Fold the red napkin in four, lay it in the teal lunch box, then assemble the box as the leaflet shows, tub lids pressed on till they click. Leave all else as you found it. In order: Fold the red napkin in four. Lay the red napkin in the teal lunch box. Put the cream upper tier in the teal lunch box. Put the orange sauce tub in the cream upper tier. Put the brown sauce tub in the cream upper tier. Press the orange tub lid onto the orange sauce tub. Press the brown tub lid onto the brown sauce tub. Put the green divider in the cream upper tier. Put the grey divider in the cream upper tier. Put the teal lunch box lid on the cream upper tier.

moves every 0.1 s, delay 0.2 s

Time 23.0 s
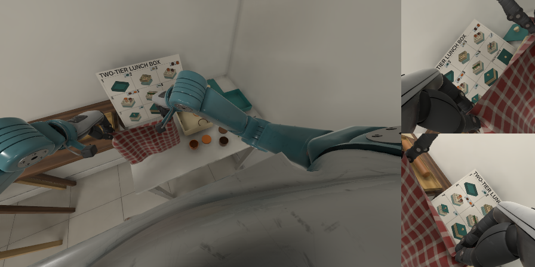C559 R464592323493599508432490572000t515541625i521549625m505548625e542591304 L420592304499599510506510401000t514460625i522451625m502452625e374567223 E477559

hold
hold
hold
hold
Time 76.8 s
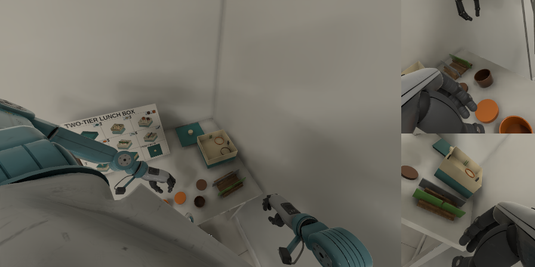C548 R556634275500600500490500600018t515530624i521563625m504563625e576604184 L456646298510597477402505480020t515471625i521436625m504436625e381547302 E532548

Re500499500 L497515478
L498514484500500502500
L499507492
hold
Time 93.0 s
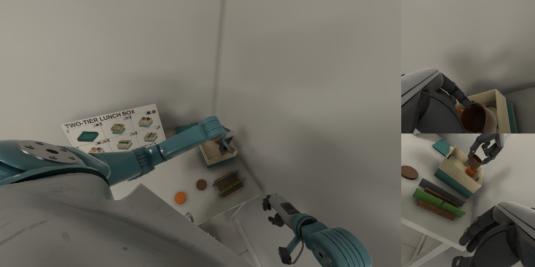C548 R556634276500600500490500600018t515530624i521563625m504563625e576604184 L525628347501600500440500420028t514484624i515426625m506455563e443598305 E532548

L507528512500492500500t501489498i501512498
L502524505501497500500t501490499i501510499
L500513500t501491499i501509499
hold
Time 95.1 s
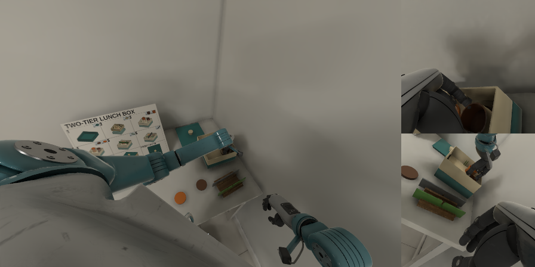C548 R556634276500600500490500600018t515530624i521563625m504563625e576604184 L530649356500600501458501409028t515484624i516425626m506455563e454600301 E532548

Lt500501500i500499500
Lt500502500i500498500
Lt500503500i500497500
Lt500505500i500494500m500501504
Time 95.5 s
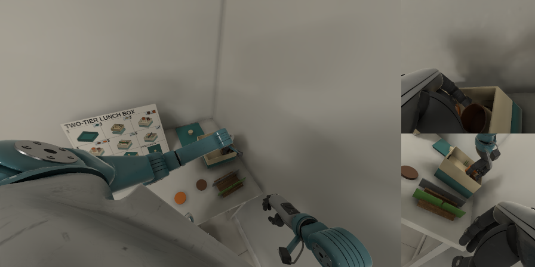C548 R556634276500600500490500600018t515530624i521563625m504563625e576604184 L530649356500600501458501409031t515486624i514423626m506455563e454600301 E532548

Lt501503500m500501506
Lt501501500m500500506
Lm500500506
L501491500i501500500m500500505
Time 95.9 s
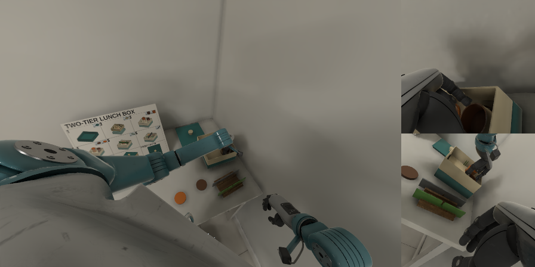C548 R556634276500600500490500600018t515530624i521563625m504563625e576604184 L530649356500600501458501409037t515490624i514418626m506456566e454600301 E532548

L501474500m500501504e497495508
L497461495
L492457485500501500500m500500501
L486467473499503500500
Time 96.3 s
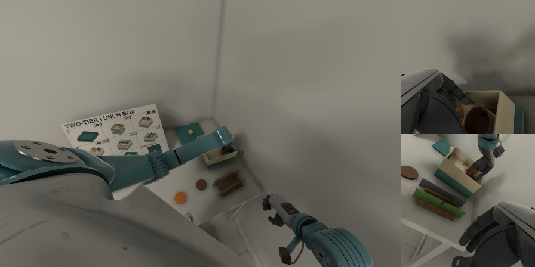C548 R556634276500600500490500600018t515530624i521563625m504563625e576604184 L531644356501600501458501409037t515490624i515417626m506456573e454599302 E532548

L478484462499503501500
L472500455500503501500
L469509455500503500500
L467514457499503500500e459507478
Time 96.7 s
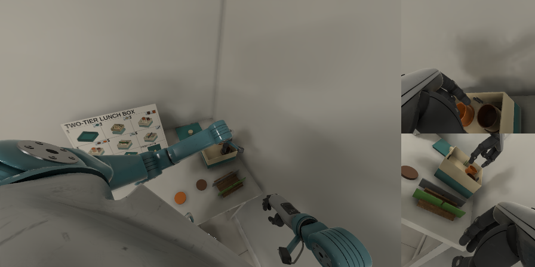C548 R556634276500600500490500600018t515530624i521563625m504563625e576604184 L525631346501600501455501410037t515490624i515418626m506456574e446601301 E532548

L466517459499503501500e457503478
L465518460500504501500e456500477
L463519462500504501500e455496476
L462519464499503500500e453491477
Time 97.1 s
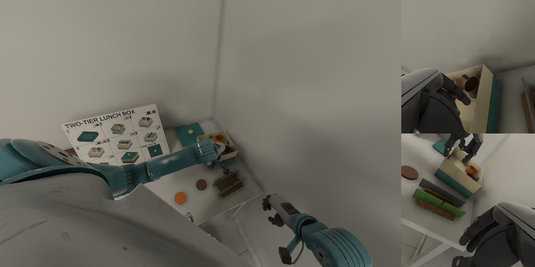C548 R556634276500600500490500600018t515530624i521563625m504563625e576604184 L512635328501600501452501413037t515490624i515418626m506456574e429604291 E532548

L461519466499503500500
L459519468500503500500
L458519470500503500500
L458520473499503500500
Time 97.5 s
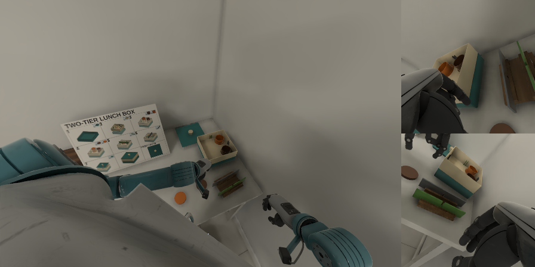C548 R556634275500600500490500600018t515530624i521563625m504563625e577604184 L496643313501600501447501415037t515490624i515418626m506456574e410600281 E532548

L458520476500503500500
L464521481500502501500e472475491
L474523487e484484494
L485519493
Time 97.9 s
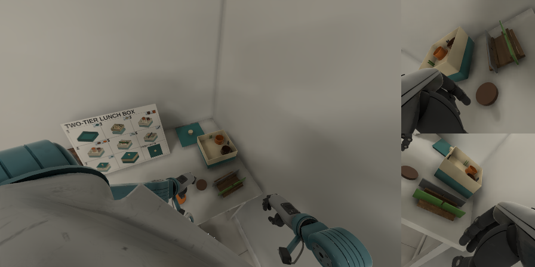C548 R556634276500600500490500600018t515530624i521563625m504563625e577604184 L478651301501600501443501418037t515490624i515418626m506456574e392589273 E532548

L493510497500501500500
hold
L500500500500500500500
hold
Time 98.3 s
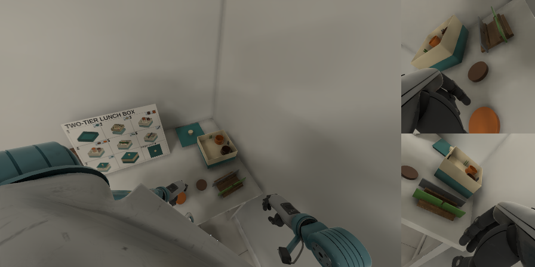C548 R556634276500600500490500600018t515530624i521563625m504563625e576604184 L471659297500600501442501418037t515490624i515418626m506456574e387585271 E532548

L501501500t500501500i500498500
L500507501
L500514501
L500515500
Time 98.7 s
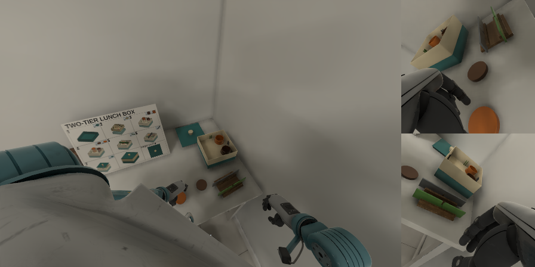C548 R556634276500600500490500600018t515530624i521563625m504563625e576604184 L471659297501600501442501418038t515490624i515417626m506456574e387585271 E532548

L500511500
L500506500
hold
hold
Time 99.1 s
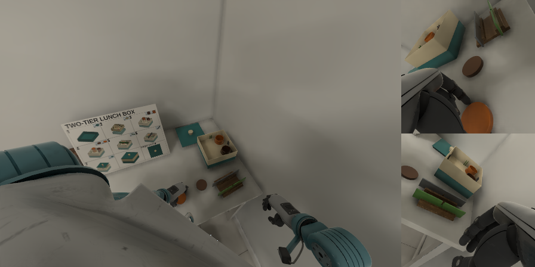C548 R556634276500600500490500600018t515530624i521563625m504563625e576604184 L471664297500600501442501418039t515490624i515416626m506456574e389587270 E532548

Lt500497500i500502500
Lt500495500i500504500
hold
Lt500495500i500505500
Lt500496500i500505500
hold
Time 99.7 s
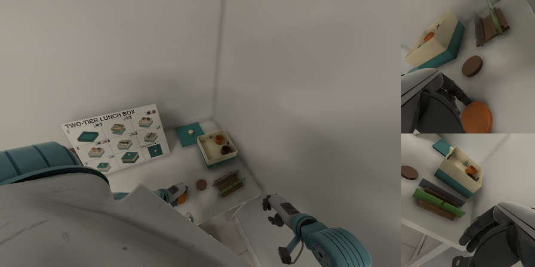C548 R556634276500600500490500600018t515530624i521563625m504563625e576604184 L471664297500600501442501418035t515488624i515419626m506456574e389587270 E532548

Lt501485498i501514498m500500499
Lt502469493i503530492m500500497
L500498501t504458487i505540486
L502486504t503463490i504535489m500500497
L506473510t503466491i505533491m500500497
L514469521500498500500t502472494i505527494m500500497
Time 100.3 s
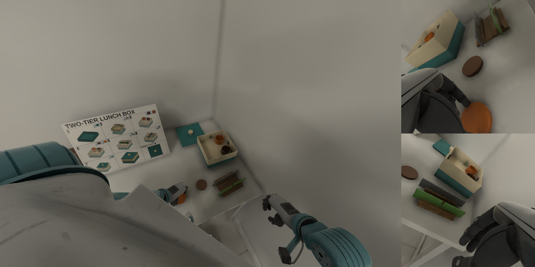C548 R556634276500600500490500600018t515530624i521563625m504563625e576604184 L471664298500600501442501418030t515485624i514423625m506456571e389587270 E532548

L522470532500497500500t501480497i503519497m500500497
L526473538500497500500t500486498i500515498m500500497e520512528
L527476540500498500500t501489499i500511499m500500497
L527478541500498500500t501492499i500509499m500500497
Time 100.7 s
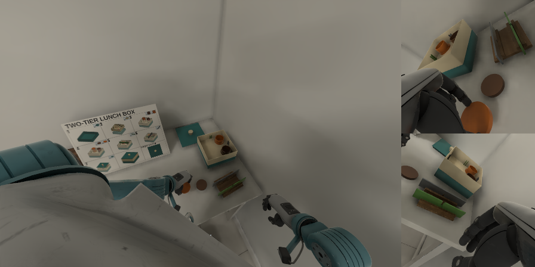C548 R556634276500600500490500600018t515530624i521563625m504563625e576604184 L478651308501600501445501417031t515485624i516422625m506456567e391588276 E532548

L527479541500497500500i501508499
L528479541500497500500t501488499i501511499m500499498
L528479541500497500500t501483498i501517498
L528480541500497500500t501479497i502521496
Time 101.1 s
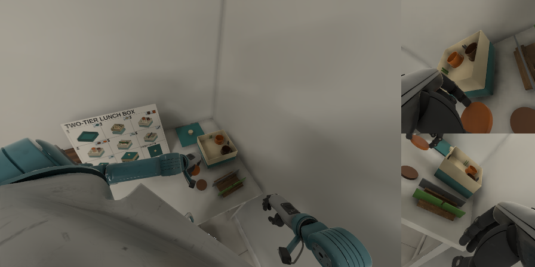C548 R556634276500600500490500600018t515530624i521563625m504563625e576604184 L489642325500600501448501415032t515486624i515421626m506456564e402593288 E532548

L527480541500497500500
L527480541501497499500t501482497i502519496
L528481541501497499500t501484497i501516497e535496526
L528482542t501485498i501514498
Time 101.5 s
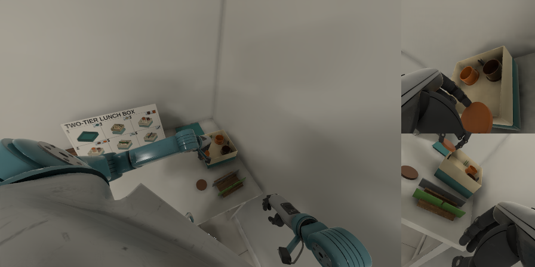C548 R556634276500600500490500600018t515530624i521563625m504563625e576604184 L500633342500600500451500413032t515485624i515422626m506455563e417596298 E532548

L528484543500498500500t501486498
L529487543500497500500t501485498
L529492542501497500500
L526504538501497500500t501484498
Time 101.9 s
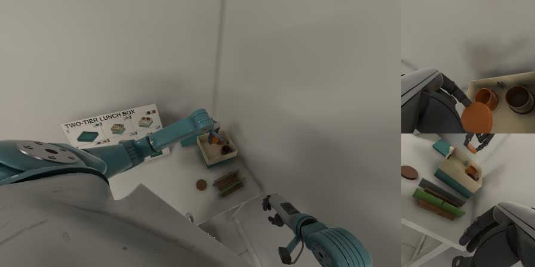C548 R556634276500600500490500600018t515530624i521563625m504563625e576604184 L512626360500600500455500411032t515486624i515422626m506455563e432593309 E532548

L522517532
L513525521501499499500
L505526510
L501518502
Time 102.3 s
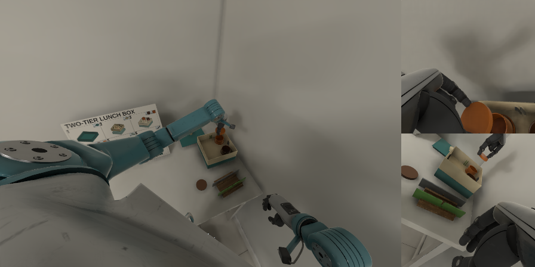C548 R556634276500600500490500600018t515530624i521563625m504563625e576604184 L522629375500600500458500409032t515486624i515422626m506455563e448589315 E532548

L500508499
hold
hold
hold
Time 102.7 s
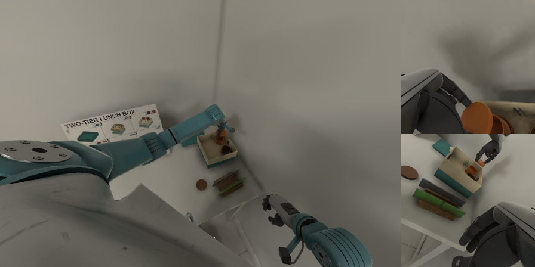C548 R556634276500600500490500600018t515530624i521563625m504563625e576604184 L523635376501600501458501409032t515486624i515422626m506455563e451590314 E532548

L498507502499500498500
L496514503498500495500
L495519502497500493500
L496520501497500494500
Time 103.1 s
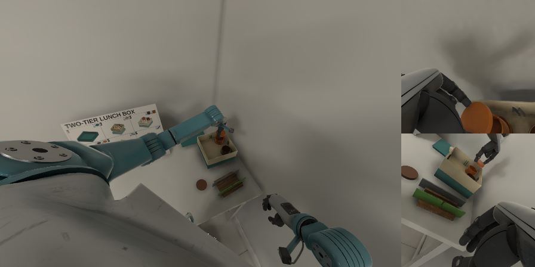C548 R556634276500600500490500600018t515530624i521563625m504563625e576604184 L523637377502600500458501409032t515486624i515422626m506455563e451590314 E532548

L498517501498500496500
L500512500
L500507499
L501504499
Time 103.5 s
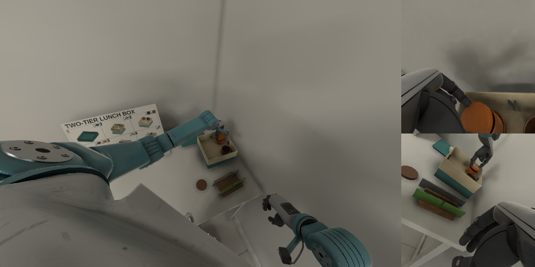C548 R556634275500600500490500600018t515530624i521563625m504563625e576604184 L522644377510599496458501409032t515486624i515422626m506455563e449592312 E532548

L503502499
L504502498500500501500
L504502498502500505500
L503502499504500509500
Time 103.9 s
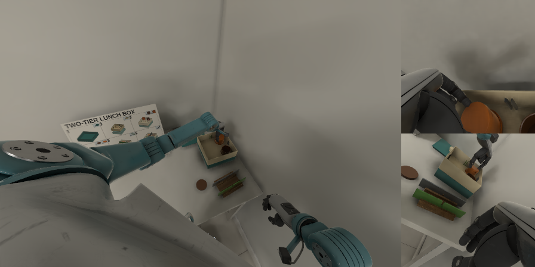C548 R556634276500600500490500600018t515530624i521563625m504563625e576604184 L523646377510599497458501409032t515486624i515422626m506455563e450592312 E532548

L502503499504500507500
L501502500502500504500
L500502500
hold
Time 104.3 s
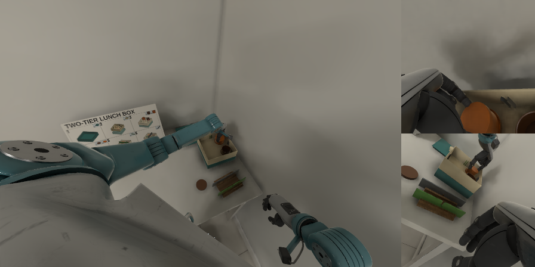C548 R556634276500600500490500600018t515530624i521563625m504563625e576604184 L523647376501600501458501409032t515486624i515422626m506455563e453592311 E532548

hold
L499503500t502474495i503525495m500500501
L499505500t503460488i505538487
L499506500t504455485i506543484
L499507500t504455484m500500499
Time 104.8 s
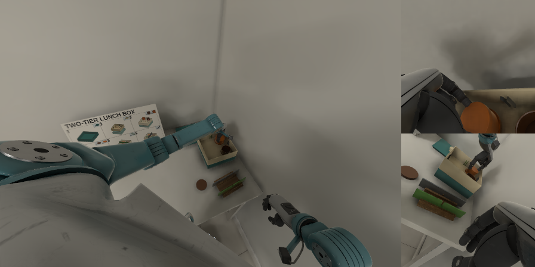C548 R556634276500600500490500600018t515530624i521563625m504563625e577604184 L523647376500600501458501409031t515485624i516422626m506455564e454592312 E532548

L499508499t507455484i501542483
L498509500t507456485i506541485
Lt506461488i506537488
L498509500t505466491i504532491
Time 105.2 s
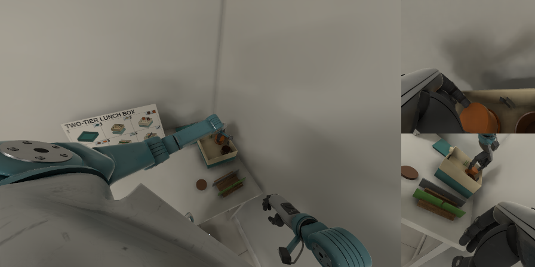C548 R556634276500600500490500600018t515530624i521563625m504563625e576604184 L524647377501600502458502409031t513485624i514423625m506455563e454592312 E532548

Lt505470493i505528493
Lt504473495i504524495
Lt503475495i503522495
L501501501500500500500t502476495
hold
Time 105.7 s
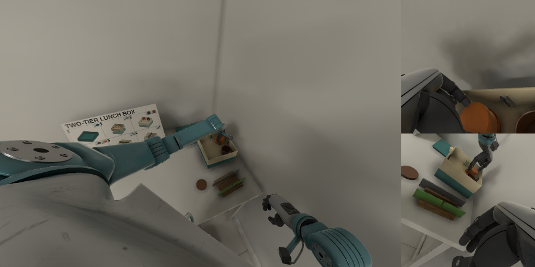C548 R556634276500600500490500600018t515530624i521563625m504563625e577604184 L524648377500600501458501409031t515486624i515423625m506455563e454592312 E532548

Li503522496
hold
hold
L500500500
hold
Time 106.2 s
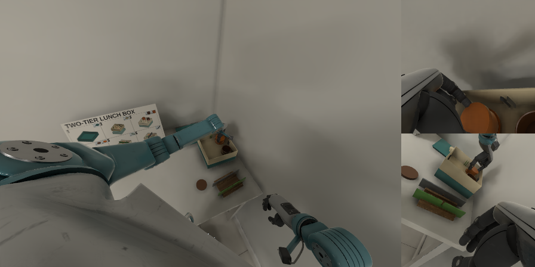C548 R556634276500600500490500600018t515530624i521563625m504563625e577604184 L524647377500600502458502409032t515486624i515423625m506455563e454592312 E532548

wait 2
Lt502480497i502518497
Lt501493499i501507499
Lt500501500i500499500
Lt500501500
Lt500501500i500498500
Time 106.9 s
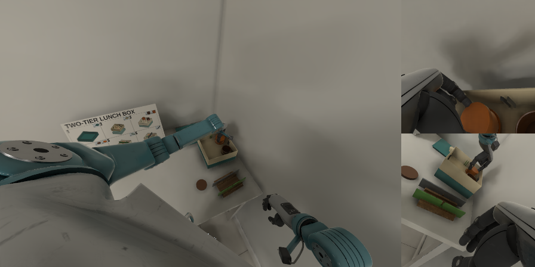C548 R556634276500600500490500600018t515530624i521563625m504563625e577604184 L524647377500600501458501409033t515487624i516422626m506455563e454592311 E532548

Lt500502500i500498500
Lt500504500i500495500m500500501
Li500495500m500501505
Lt501501500i500495500m500502507
L501500501i500495499m500501507
L501499501m500500506
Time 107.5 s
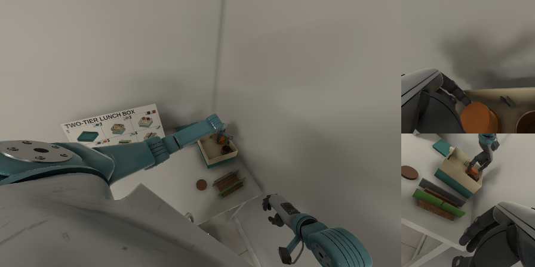C548 R556634276500600500490500600018t515530624i521563625m504563625e577604184 L524647376500600501458501409039t514491624i515418626m506456565e454592311 E532548

L500489499499500500500
L498477495i500495500m500500503
L497470481i500499500
L497470466500502500500i500502500m500500501
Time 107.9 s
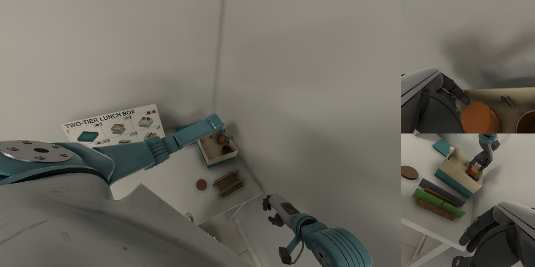C548 R556634276500600500490500600018t515530624i521563625m504563625e576604184 L524646376501600501458501409040t515491624i515415625m506457573e453592312 E532548

L495475456500503500500
L493483450500504501500
L489492448499504501500
L485498448499504500500
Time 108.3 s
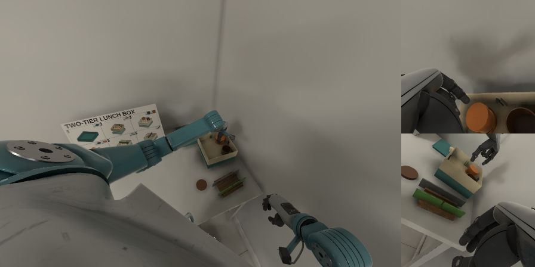C548 R556634276500600500490500600018t515530624i521563625m504563625e577604184 L522634364501600501456502410040t515491624i515415625m506457574e446595309 E532548

L482504449499504500500e471509482
L479509451499503501500
L476514453499503501500
L474519455500504500500
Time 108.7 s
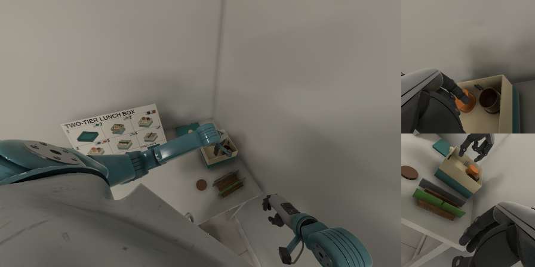C548 R556634276500600500490500600018t515530624i521563625m504563625e576604184 L517632343501600501451502413040t515491624i515415625m506457574e435600301 E532548

L473524460500504500500
L473528464499504500500
L474533470499504501500
L477536476500503501500e474494483
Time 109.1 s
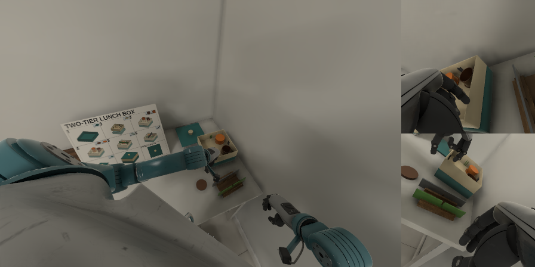C548 R556634276500600500490500600018t515530624i521563625m504563625e577604184 L506639324501600501446502416040t515491624i515415625m506457574e420602291 E532548

L484535484500502500500
L491530491
L496519497
L499507499
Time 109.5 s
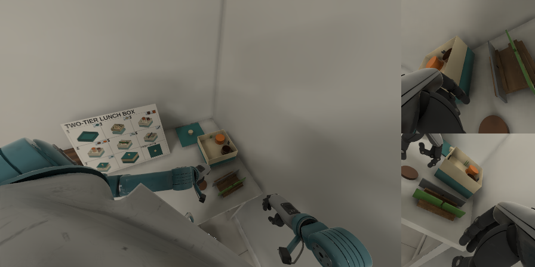C548 R556634276500600500490500600018t515530624i521563625m504563625e577604184 L497654314500600501443501418040t515491624i515415625m506457574e410600283 E532548

hold
hold
hold
L501500500
L501500501
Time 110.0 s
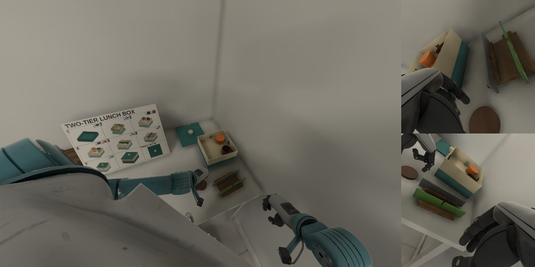C548 R556634276500600500490500600018t515530624i521563625m504563625e576604184 L496658313501600501442501418040t515491624i515415625m506457574e409600281 E532548

L501500501
hold
hold
hold
